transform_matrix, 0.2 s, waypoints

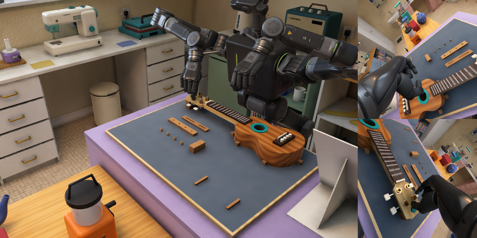R 428 -15 91, 0 -1 -100, 83 55 0, 11, tips 15 28 124, 15 65 125, 6 43 74, -10 40 66, -22 39 60. L 434 235 203, 0 0 -100, -100 0 0, 10, tips 17 -29 106, 17 -65 108, 6 -43 74, -10 -40 66, -21 -39 59. Base. Camera 1245 870 686, -55 -66 -51, -77 64 -1
right matrix: -0.551 0.834 0.004 0.428 0.834 0.551 -0.008 -0.015 -0.010 -0.001 -1.000 0.091; gripper: 0.011; thumb: 0.015 0.028 0.124; index: 0.015 0.065 0.125; middle: 0.006 0.043 0.074; ring: -0.010 0.040 0.066; little: -0.022 0.039 0.060
left matrix: 0.002 -1.000 0.004 0.434 -1.000 -0.002 -0.005 0.235 0.005 -0.004 -1.000 0.203; gripper: 0.010; thumb: 0.017 -0.029 0.106; index: 0.017 -0.065 0.108; middle: 0.006 -0.043 0.074; ring: -0.010 -0.040 0.066; little: -0.021 -0.039 0.059
base: 0.000 0.000 0.000

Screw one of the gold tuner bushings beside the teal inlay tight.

right matrix: -0.655 0.755 0.002 0.428 0.755 0.655 -0.003 -0.015 -0.003 -0.001 -1.000 0.087; gripper: 0.005; thumb: 0.015 0.032 0.124; index: 0.015 0.060 0.125; middle: 0.006 0.043 0.073; little: -0.021 0.039 0.060
left matrix: -0.012 -1.000 0.002 0.434 -1.000 0.012 -0.002 0.236 0.002 -0.002 -1.000 0.203; gripper: 0.011; middle: 0.006 -0.044 0.074; little: -0.022 -0.039 0.059
